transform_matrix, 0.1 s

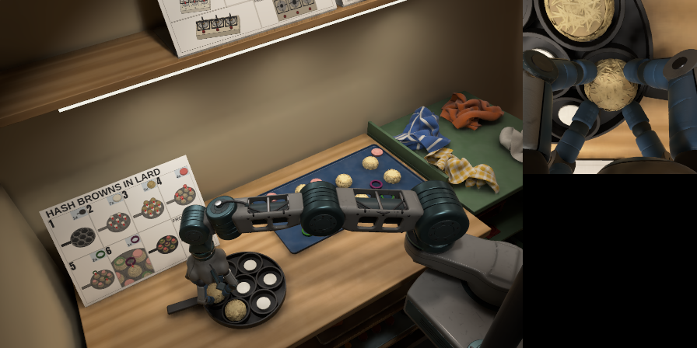R 451 575 49, 0 0 -100, 71 71 0, 43, tips 0 -30 157, 31 0 157, 0 32 157, -30 0 157. Base. Camera -227 685 1024, 69 -30 -66, -47 -88 -9
matrix: -0.708 0.706 -0.001 0.451 0.706 0.708 -0.002 0.575 -0.001 -0.003 -1.000 0.049; gripper: 0.043; thumb: 0.000 -0.030 0.157; index: 0.031 0.000 0.157; middle: 0.000 0.032 0.157; ring: -0.030 0.000 0.157
base: 0.000 0.000 0.000

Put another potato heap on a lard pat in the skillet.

matrix: -0.708 0.706 -0.001 0.451 0.706 0.708 -0.001 0.575 0.000 -0.001 -1.000 0.045; gripper: 0.028; thumb: 0.000 -0.028 0.156; index: 0.027 0.000 0.156; middle: 0.000 0.028 0.156; ring: -0.027 0.000 0.156
